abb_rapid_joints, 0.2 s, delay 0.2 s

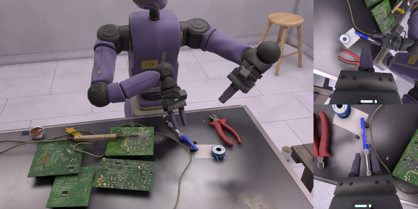R joints 79 18 -77 123 -143 98 72, 384 36 107, 52 19 -83, 34 -94 0, 25. L joints 85 45 -38 82 104 -100 170, 453 149 238, 3 -66 -75, -75 -51 42, 0. Torso joints 126. Camera 1182 -161 735, -82 12 -56, 16 99 -2
T_ROB_R: MoveAbsJ [78.7,18.5,-77.0,123.3,-142.6,97.8,71.9], vmax, fine, tool0;
T_ROB_R: g_MoveTo 25.0;
T_ROB_L: MoveAbsJ [85.1,45.0,-37.9,82.5,104.2,-99.8,170.1], vmax, fine, tool0;
T_ROB_L: g_MoveTo 0.0;
Set_torso [125.6];

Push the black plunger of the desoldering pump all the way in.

T_ROB_R: MoveAbsJ [76.2,17.9,-78.8,117.1,-142.7,93.6,69.3], vmax, fine, tool0;
T_ROB_L: MoveAbsJ [85.1,45.0,-37.9,82.5,104.2,-99.9,170.2], vmax, fine, tool0;
